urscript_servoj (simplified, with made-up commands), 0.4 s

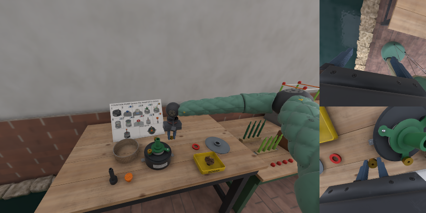R joints 100 50 -109 114 -89 77 -116, 699 -220 127, 0 0 -100, 3 100 0, 25. L joints 114 106 -88 134 103 -113 30, 386 578 342, 0 0 -100, 0 -100 0, 110. Torso joints 630. Base. Camera 148 -17 640, 88 -19 -44, -21 -98 0
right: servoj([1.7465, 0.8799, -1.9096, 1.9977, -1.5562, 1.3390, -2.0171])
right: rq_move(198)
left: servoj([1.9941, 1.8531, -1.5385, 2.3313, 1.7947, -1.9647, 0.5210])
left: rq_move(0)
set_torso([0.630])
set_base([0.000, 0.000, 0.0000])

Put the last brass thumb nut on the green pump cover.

right: servoj([1.7738, 0.8716, -1.8917, 2.1151, -1.5512, 1.3633, -2.6589])
right: rq_move(254)
left: servoj([1.9944, 1.8518, -1.5378, 2.3309, 1.7956, -1.9655, 0.5218])
set_base([0.000, 0.000, -0.0001])
